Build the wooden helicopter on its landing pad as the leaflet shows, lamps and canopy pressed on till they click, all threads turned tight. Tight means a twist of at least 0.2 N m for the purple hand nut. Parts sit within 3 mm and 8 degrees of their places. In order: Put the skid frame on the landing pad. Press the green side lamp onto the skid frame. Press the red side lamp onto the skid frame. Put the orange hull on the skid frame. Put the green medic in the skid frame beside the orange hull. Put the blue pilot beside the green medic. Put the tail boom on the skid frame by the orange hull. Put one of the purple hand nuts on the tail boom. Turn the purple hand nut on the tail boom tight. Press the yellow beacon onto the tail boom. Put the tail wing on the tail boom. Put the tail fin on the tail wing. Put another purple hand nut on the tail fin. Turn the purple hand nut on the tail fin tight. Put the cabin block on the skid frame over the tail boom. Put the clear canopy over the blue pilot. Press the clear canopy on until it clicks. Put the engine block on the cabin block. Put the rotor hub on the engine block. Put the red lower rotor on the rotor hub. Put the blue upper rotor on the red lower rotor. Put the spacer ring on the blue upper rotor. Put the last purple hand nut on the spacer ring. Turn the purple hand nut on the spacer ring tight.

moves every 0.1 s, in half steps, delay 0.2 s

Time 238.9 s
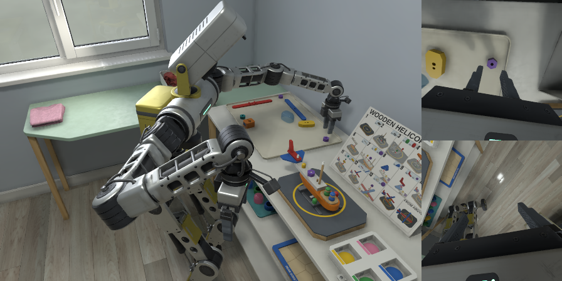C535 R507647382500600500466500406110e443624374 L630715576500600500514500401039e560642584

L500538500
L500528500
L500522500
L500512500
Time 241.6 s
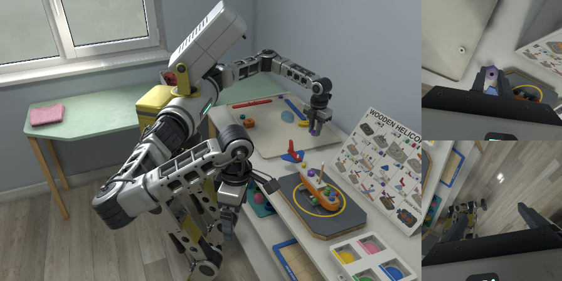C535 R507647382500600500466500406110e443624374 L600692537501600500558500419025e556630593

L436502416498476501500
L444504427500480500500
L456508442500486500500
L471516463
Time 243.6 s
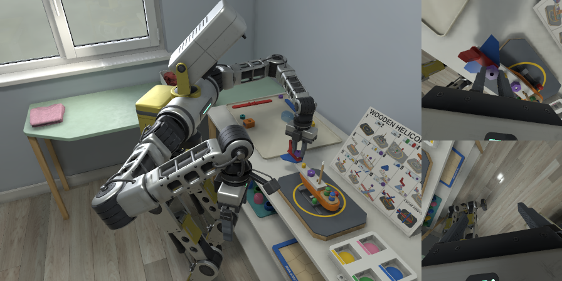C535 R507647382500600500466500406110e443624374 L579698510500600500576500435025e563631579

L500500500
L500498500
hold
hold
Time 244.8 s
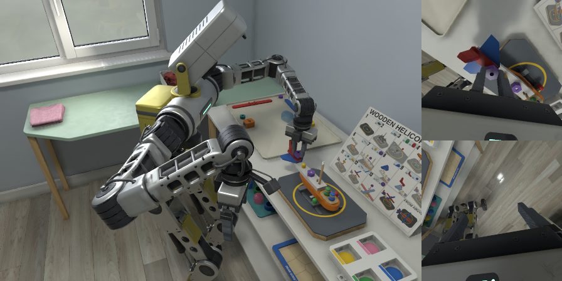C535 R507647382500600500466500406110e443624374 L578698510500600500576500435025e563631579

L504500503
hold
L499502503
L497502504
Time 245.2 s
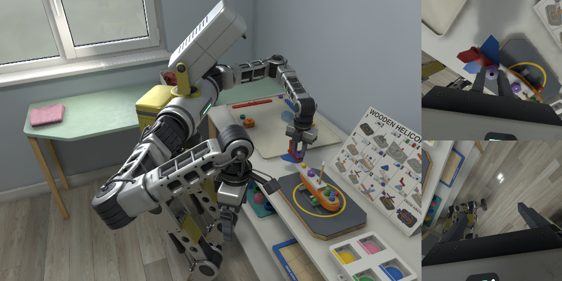C535 R507647382500600500466500406110e443624374 L579698510500600500576500435025e563632579

L496500502
L496500500
hold
L499500498
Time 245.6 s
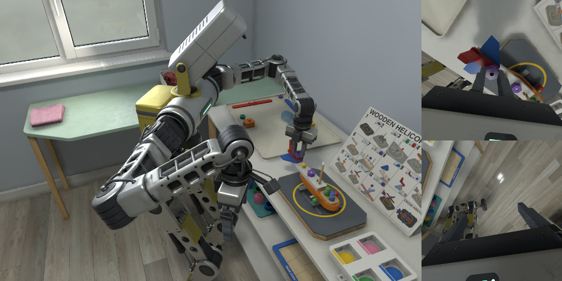C535 R507647382500600500466500406110e443624374 L579698510500600499576500435025e563632579

L501500497
L502502499
hold
L500504500
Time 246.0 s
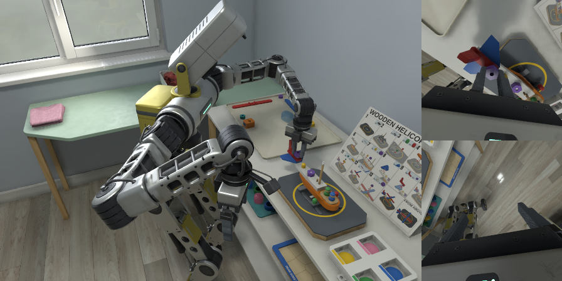C535 R507647382500600500466500406110e443624374 L578698510500600500576500435025e563632579

L500504500
L500504500
L500504500
hold
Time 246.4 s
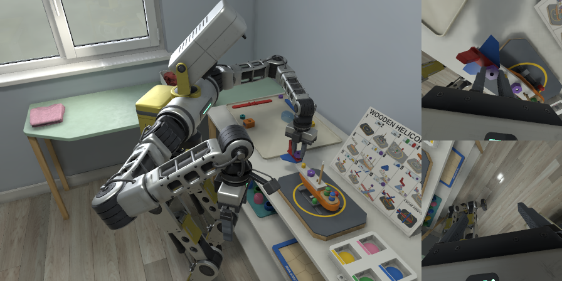C535 R507647382500600500466500406110e443624374 L578699510500600500576500435025e563632579

hold
hold
L502500499500544500500
L502500499500588500500
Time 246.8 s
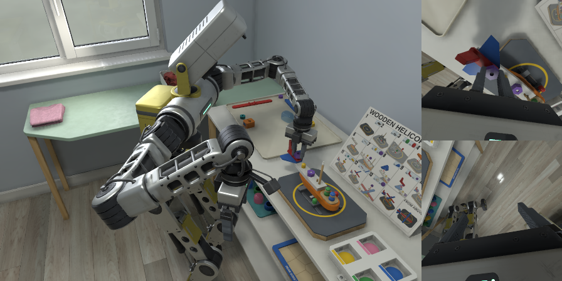C535 R507647382500600500466500406110e443624374 L578700510500600500576500435025e563632579

L500500500497606499500e499496498
L500500500498608501500
L499500498500608500500
L499500498500608500500
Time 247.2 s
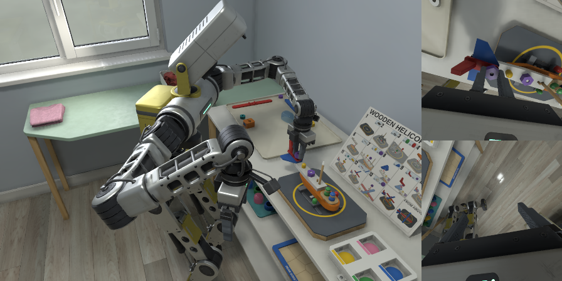C535 R507647382500600500466500406110e443624374 L579700510500600500535500406025e563632579

L499500498498608501500e499498503
L500500500498608501500
L499500498500608500500
L499500498500608500500
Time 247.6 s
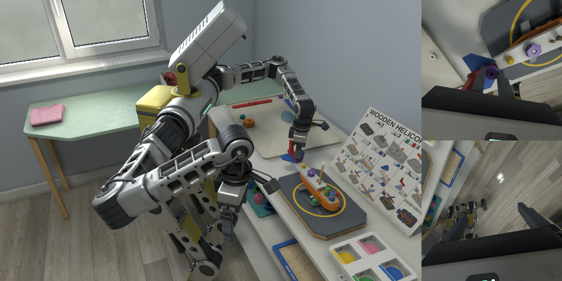C535 R507647382500600500466500406110e443624374 L578700510500600500458500409025e563632579

Re500502500 L499500498498610501500e501496497
L501500497500610500500
L501500497500608500500
L501500497500608500500
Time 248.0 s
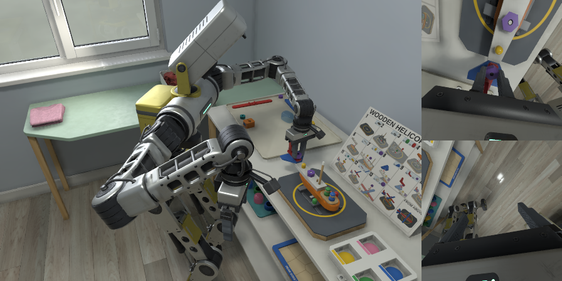C535 R507647382500600500466500406110e443624374 L578700510500600500406500466025e563632579

L499500498500608500500e500496500
L499500498500608500500
L499500498500608500500
L499500498500608500500
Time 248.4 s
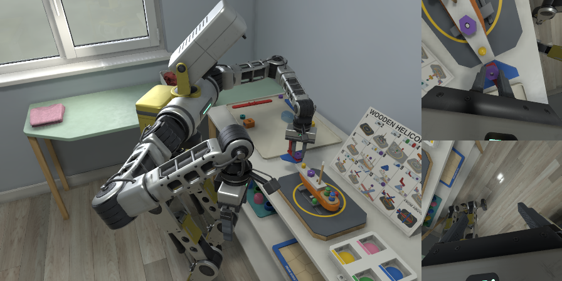C535 R507647382500600500466500406110e443624374 L579700510501600500410501543025e563632579

Re498500501 L499500498500608500500e501496497
L499500498500608500500
L499500498500610500500
L500500500500610500500
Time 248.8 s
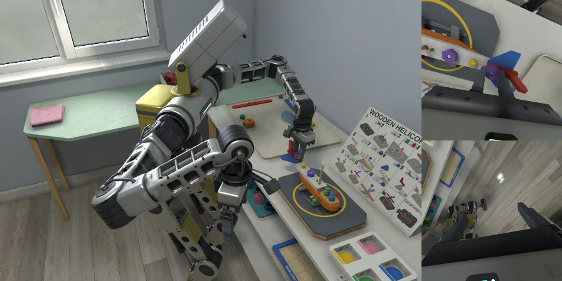C535 R507647382500600500466500406110e443624374 L579700510501600500467501594025e563632579

L500500500500608500500e500496500
L500500500500608500500
L500500500500608500500
L500500500500600500500
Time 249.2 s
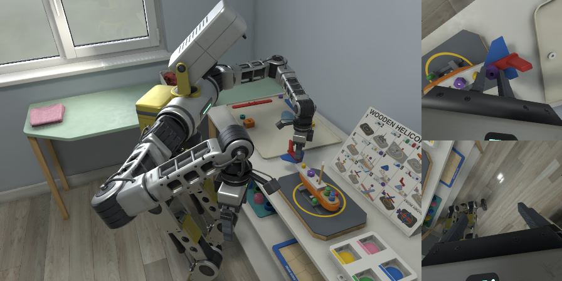C535 R507647382500600500466500406110e443623374 L579700510500600499544501590025e563632579

L500500500499564498500
L500500500500518500513
Re498500501 L500500500500460500500e501494497
Re502506499 L500500500502414499500
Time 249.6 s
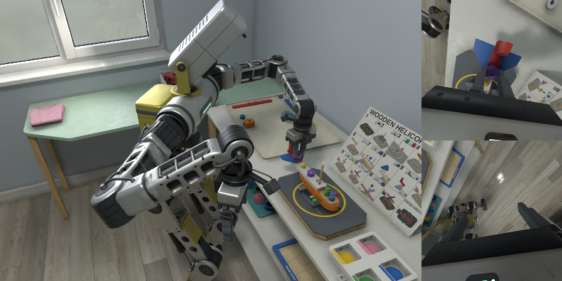C535 R507647382500600500466500406110e442623374 L579700510500600499590500543025e563632579

L500500500502394499500
L500500500500390500500
L500500500499390498500e499500503
L500500500500390500500
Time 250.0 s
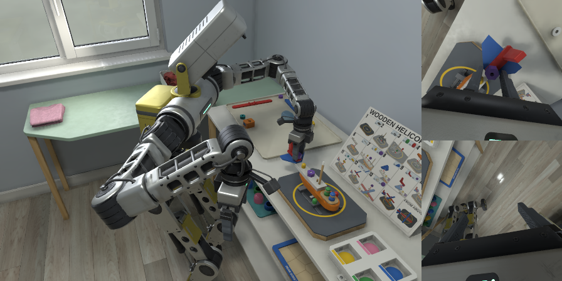C535 R507647382500600500466500406110e443624374 L579700510500600500559500581038e563631578

L500500500500390500500
L500500500500390500500e499498503
L501500502500390500500
L500500500500390500500
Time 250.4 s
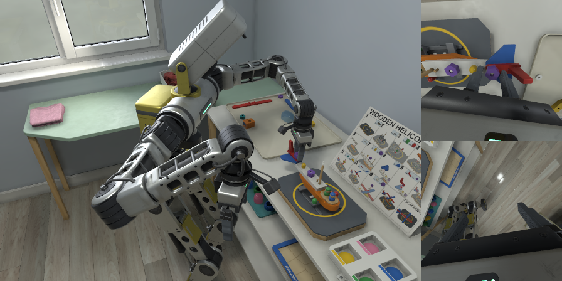C535 R507647382500600500466500406110e443624374 L579700510500600500483500598038e563632579

L500500500500390500500e500498500
L500500500500390500500
L500500500500390500500
L500500500500390500500e499500498
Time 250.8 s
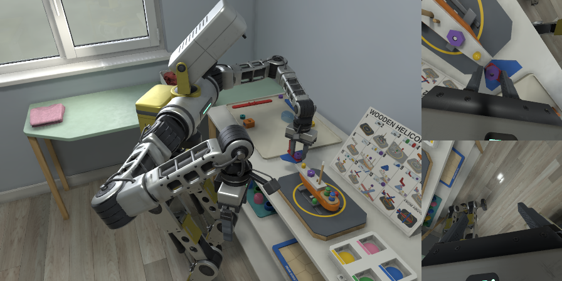C535 R507647382500600500466500406110e443623374 L579700510500600500417500556038e563632579

L500500500500390500500
L500500500500390500500
Re498500501 L500500500500390500500e500500500
L500500500500390500500
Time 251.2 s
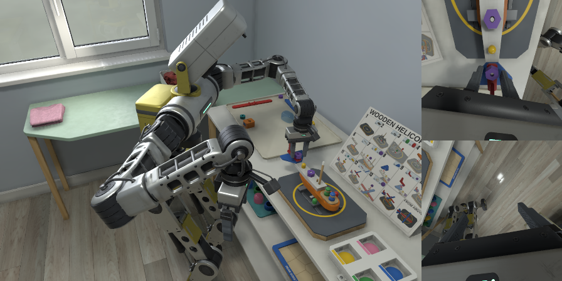C535 R507647382500600500466500406110e443623374 L579700510500600500402500479038e563632579

L498500501500390500500
L500500500500390500500e499500498
L500500500500390500500
L500500500500390500500
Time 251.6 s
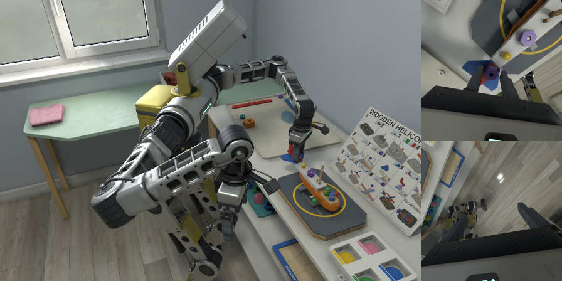C535 R507647382500600500466500406110e443623374 L578700510500600500448500415038e563632579

L500500500498390501500e499498503
L500500500500390500500
L500500500500390500500
L500502500500396500500
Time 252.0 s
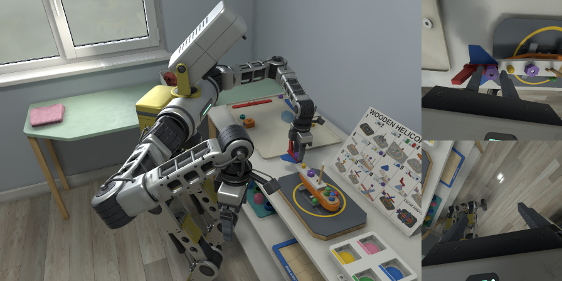C535 R507647382500600500466500406110e443623374 L579700510500600500525500403038e563632579

L500500500500434500500
L500500500500474500500
hold
L500500500
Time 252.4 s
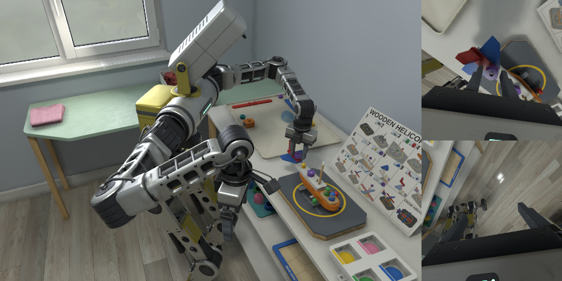C535 R507647382500600500466500406110e443623374 L579700510500600500580500441038e563633579

L500500500500508500483
L500500500500546500500e502494499
L500500500500586500500
L500500500500606500500
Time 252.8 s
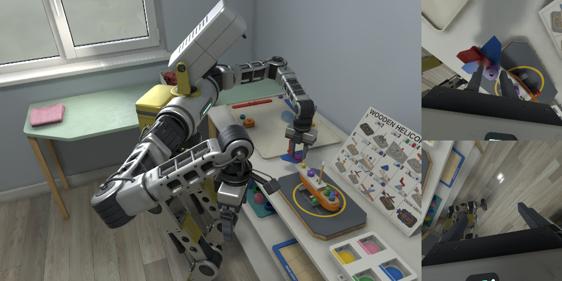C535 R507647382500600500466500406110e443623374 L579700510500600500581500441026e563633579

L500500500500610500493e502498499
Re504508498 L500500500500610500504
L500500500500610500500
L500500500500612500500e500496496
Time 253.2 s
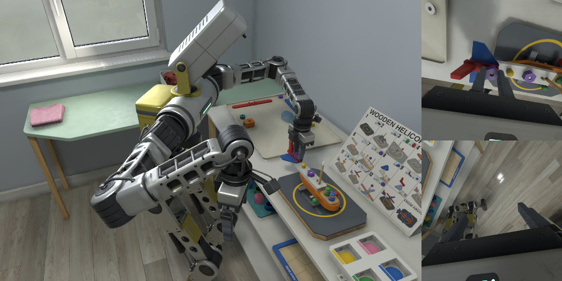C535 R507647382500600500466500406110e442623374 L579700510500600500524500403026e563633579

L500500500500612500500
L500500500500610500500
L500500500500610500500
L500500500500610500500e500496500
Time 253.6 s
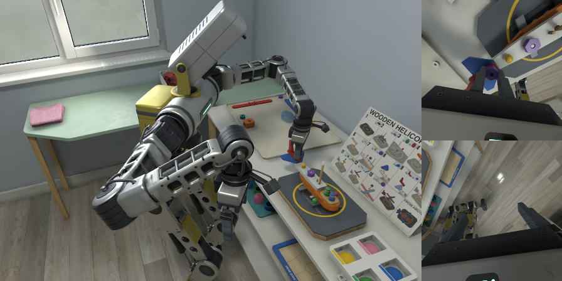C535 R507647382500600500466500406110e443624374 L579700510500600500446500416026e563632579

L500500500500610500500
L500500500500610500500
L500500500500610500500
L500500500500610500500e500494496
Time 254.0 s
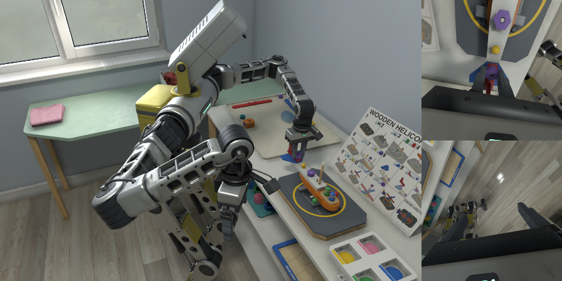C535 R507647382500600500466500406110e443624374 L579700510500600500402500480026e563632579

L500500500500610500500
L500500500500610500500
L500500500500610500500
L500500500500610500500
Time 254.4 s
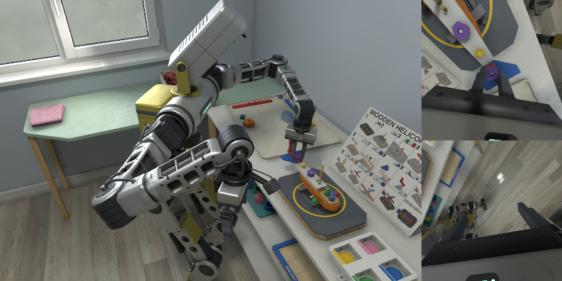C535 R507647382500600500466500406110e443624374 L579700510500600500418500557026e563631579

L500500500500610500500e499494498
L500500500500612500500
L499500498500612500500
L499500498500610500500
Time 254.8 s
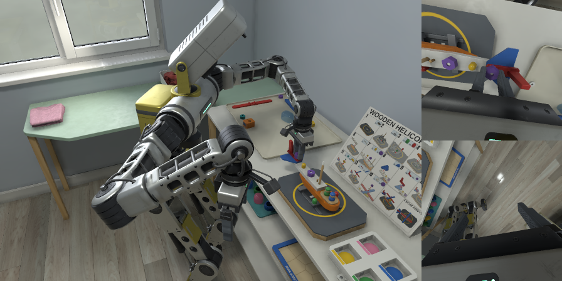C535 R507647382500600500466500406110e443624374 L579700510500600500484500599026e563632579

Re500502500 L499500498500610500500e501496497
L500500500500610500500
L500500500500602500500
L500500500500566500500
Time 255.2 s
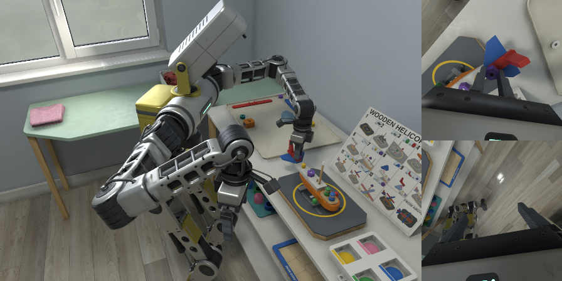C535 R507647382500600500466500406110e443624374 L579700510500600500560500580026e563632579

L500500500500518500513
L500500500500460500500
L500500500500414500500e500498500
L500500500500394500500
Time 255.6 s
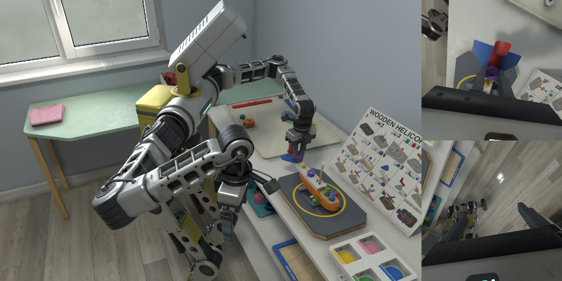C535 R507647382500600500466500406110e443624374 L578700510500600500590500543031e563632579

L500500500500390500500
Re498500501 L500500500500390500500e501498497
L502500499500390500500
L500500500500390500500
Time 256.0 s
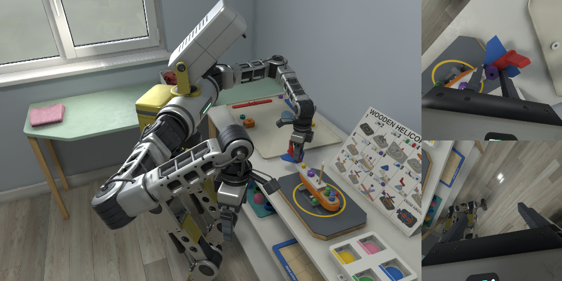C535 R507647382500600500466500406110e443624374 L578700510500600500542500591039e563632579

L498500501500390500500e500498500
L500500500502390499500
L502500499502390499500
L500502500500390500500
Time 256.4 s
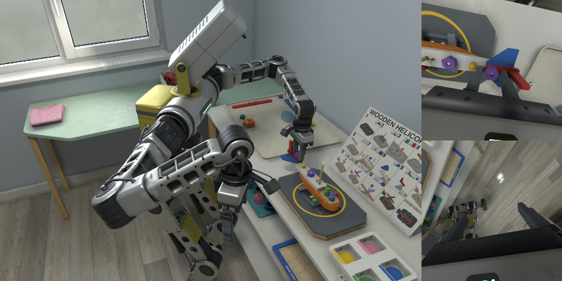C535 R507647382500600500466500406110e443623374 L578700510500600500463500593039e563632579

Re498500501 L500500500500390500500e500498500
L498500501500390500500
L500498500500390500500
L500500500500390500500e499498503
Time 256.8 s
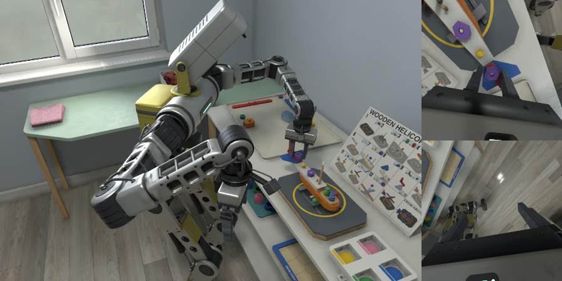C535 R507647382500600500466500406110e442623374 L578700510500600500408500538039e563632578

Re504506498 L500500500500390500500
L500500500500390500500
L500500500500390500500
L500500500500390500500e497498499
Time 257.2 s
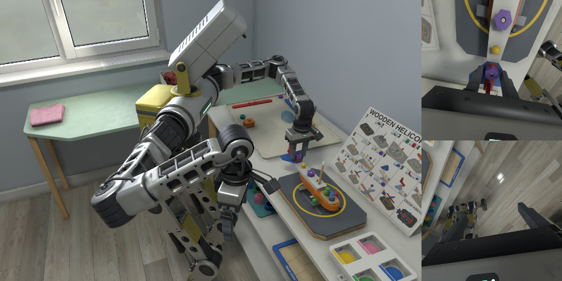C535 R507647382500600500466500406110e443623374 L578700510500600500408500460039e563632578

L500500500500390500500
L500500500500390500500
L500500500500390500500
L500500500500390500500e500500500
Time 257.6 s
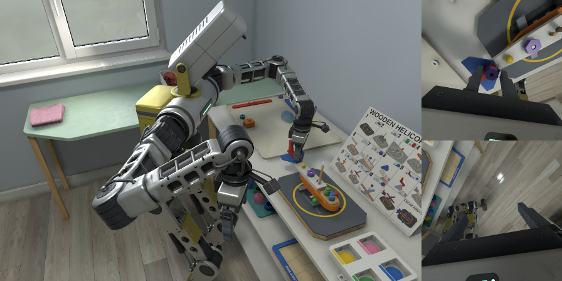C535 R507647382500600500466500406110e443624374 L579700510500600500466500406039e563632578

L500500500500390500500
L500500500500390500500
L500500500500396500500e501498502
L500500500500434500500
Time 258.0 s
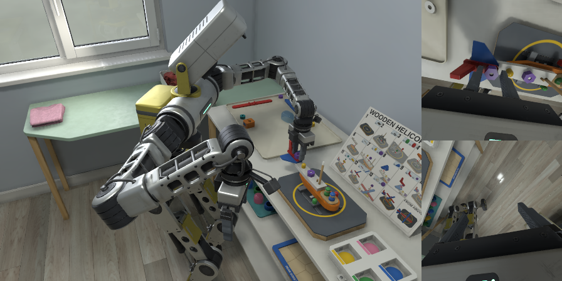C535 R507647382500600500466500406110e443624374 L579700510500600500544500410039e563633579

L500500500500476500500
L500502500500496500500
L500500500
hold
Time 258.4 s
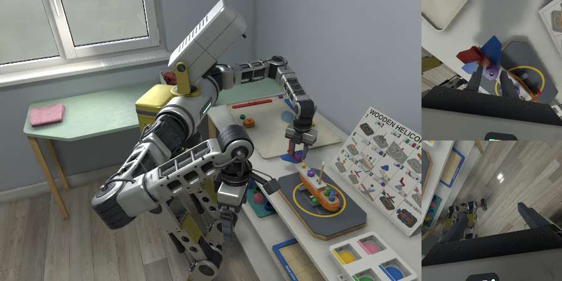C535 R507647382500600500466500406110e443624374 L578700510499600500581500442039e563633579

L500500500500508500483
L500500500500546500500
L500500500500586500500
L500500500500606500493
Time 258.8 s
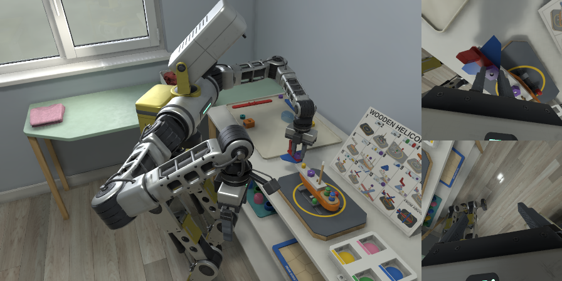C535 R507647382500600500466500406110e443624374 L578700510499600500578500438026e563633579

L500500500500610500500e502496499
L500500500500610500500
L500500500500610500500
Re498500501 L500500500500610500500e500496500
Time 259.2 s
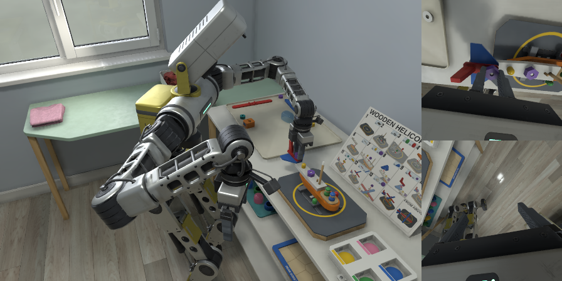C535 R507647382500600500466500406110e443624374 L578700510500600500513500401026e563633579

L500500500500610500500
L500500500500610500500
L500500500500610500500
L499500498500610500500e501496497
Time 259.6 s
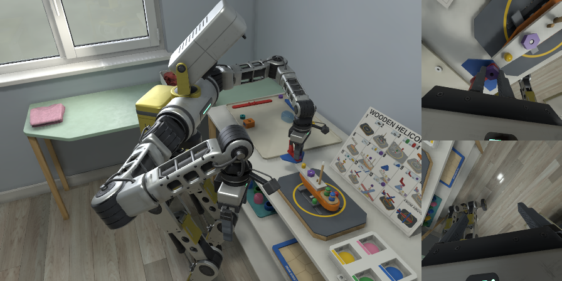C535 R507647382500600500466500406110e443624374 L578700510500600500438500422026e563632579

L499500498500610500500
L502500499500610500500
Re498500501 L500500500500610500500e500496500
L500500500500610500500
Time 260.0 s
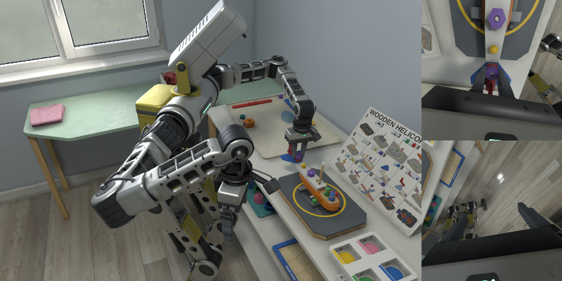C535 R507647382500600500466500406110e443623374 L578700510500600500400500490026e563632579

L499500498500612500500
L499500498500612500500
Re500502500 L499500498500610500500e501496497
L499500498500610500500
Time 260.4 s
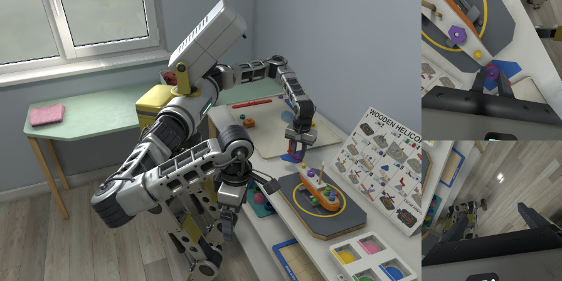C535 R507647382500600500466500406110e442623374 L579700510501600500424500565026e563632579

L499500498500610500500
L500500500500610500500
L500500500500610500500e500496500
Re504506498 L500500500500610500500
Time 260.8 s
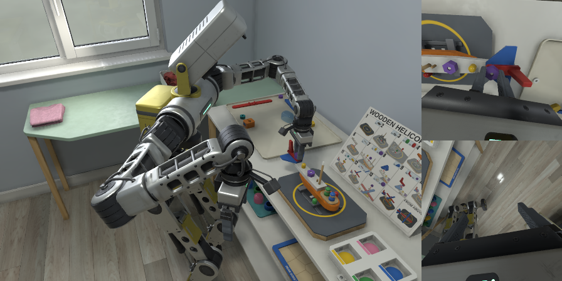C535 R507647382500600500466500406110e443623374 L579700510501600500494500600026e563632579

L500500500500610500500
L500500500502610499500e500498500
L500500500500604500500
L500500500500566500500
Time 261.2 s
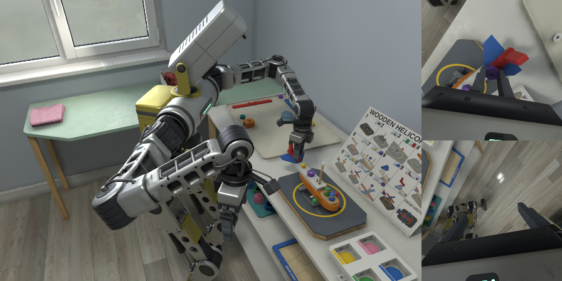C535 R507647382500600500466500406110e443624374 L579700510500600499568500573026e563632579

L500500500500518500513
L500500500500460500500
L500500500500414500500e500496500
L500500500502394499500
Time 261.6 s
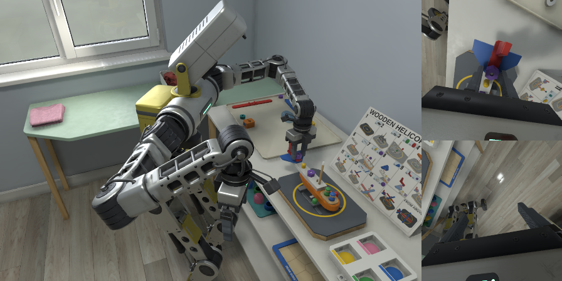C535 R507647382500600500466500406110e443624374 L579700510500600499589500546039e563632579

L500500500500390500500
L500502500500390500500
L500500500500390500500e499496498
L500500500500390500500
